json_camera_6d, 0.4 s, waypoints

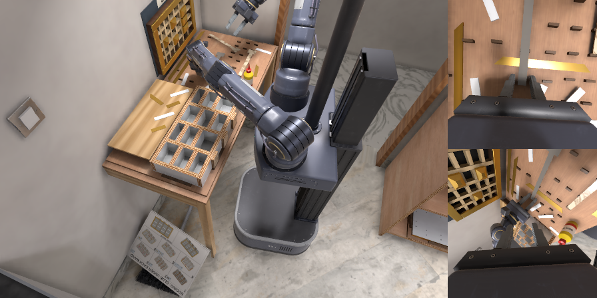R 38 -548 1365, -61 71 34, 74 37 55, 40. L -89 -369 1501, 14 26 95, 93 30 -22, 31. Base. Camera 1879, -2 -56 -83
{"right": {"position": [0.038, -0.548, 1.365], "rotation": [-0.266, -0.595, 0.758, 0.744, 0.373, 0.554], "gripper": 0.040}, "left": {"position": [-0.089, -0.369, 1.501], "rotation": [0.342, -0.917, 0.204, 0.929, 0.298, -0.219], "gripper": 0.031}, "base": [0.000, 0.000, 0.000]}

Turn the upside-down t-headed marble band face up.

{"right": {"position": [0.037, -0.548, 1.365], "rotation": [-0.266, -0.595, 0.759, 0.744, 0.373, 0.554], "gripper": 0.040}, "left": {"position": [-0.089, -0.369, 1.501], "rotation": [0.342, -0.918, 0.201, 0.929, 0.299, -0.217], "gripper": 0.000}, "base": [0.000, 0.000, 0.000]}
